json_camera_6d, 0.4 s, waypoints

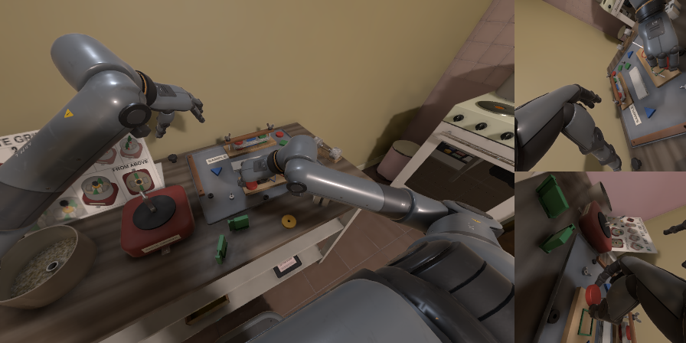R -20 34 585, -12 31 94, -99 1 -13, 20, tips 16 21 123, 26 71 125, 6 44 66, -13 41 59. L -208 -128 474, -30 31 90, -73 53 -43, 96, tips 17 13 122, 29 -106 123, 6 -107 125, -18 -107 121. Base. Camera 508, 0 -71 -70
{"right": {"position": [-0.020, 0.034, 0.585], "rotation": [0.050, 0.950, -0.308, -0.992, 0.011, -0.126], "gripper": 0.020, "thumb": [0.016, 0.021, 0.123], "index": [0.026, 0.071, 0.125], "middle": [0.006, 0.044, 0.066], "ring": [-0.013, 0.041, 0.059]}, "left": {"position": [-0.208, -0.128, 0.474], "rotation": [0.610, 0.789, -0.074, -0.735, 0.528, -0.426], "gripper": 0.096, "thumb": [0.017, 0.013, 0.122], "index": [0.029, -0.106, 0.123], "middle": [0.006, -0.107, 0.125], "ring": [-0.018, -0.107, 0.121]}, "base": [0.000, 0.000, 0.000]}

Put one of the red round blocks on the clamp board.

{"right": {"position": [0.060, -0.007, 0.631], "rotation": [-0.269, 0.924, -0.273, -0.961, -0.240, 0.135], "gripper": 0.006, "thumb": [0.017, 0.027, 0.122], "index": [0.025, 0.066, 0.124], "middle": [0.006, 0.044, 0.066], "ring": [-0.013, 0.041, 0.059]}, "left": {"position": [-0.209, -0.128, 0.474], "rotation": [0.610, 0.789, -0.073, -0.734, 0.528, -0.427], "gripper": 0.096, "thumb": [0.017, 0.013, 0.122], "index": [0.029, -0.106, 0.124], "middle": [0.006, -0.107, 0.125], "ring": [-0.018, -0.107, 0.121]}, "base": [0.000, 0.000, 0.000]}
